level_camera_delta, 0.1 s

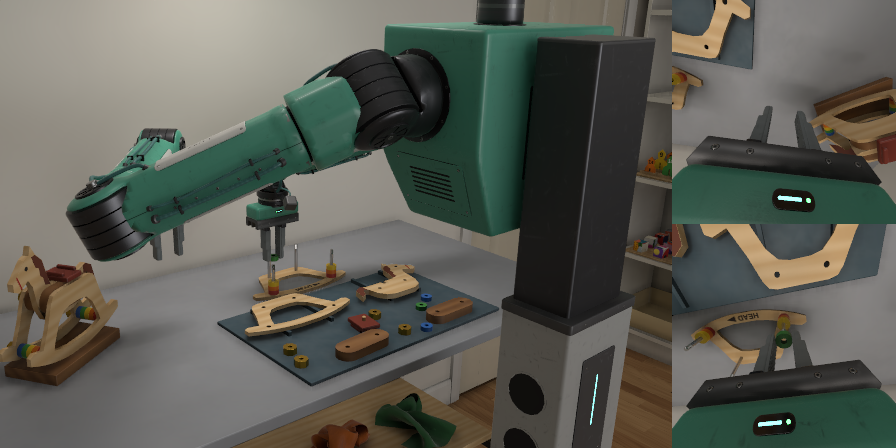R -132 569 1541, 0 100 0, -77 0 -64, 24. L -322 496 1351, 1 100 0, -77 1 -64, 34. Base. Camera 673, 1 31 95, 100 -2 0

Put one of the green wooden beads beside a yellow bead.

R500502500500500500491 L500500500 B500500500
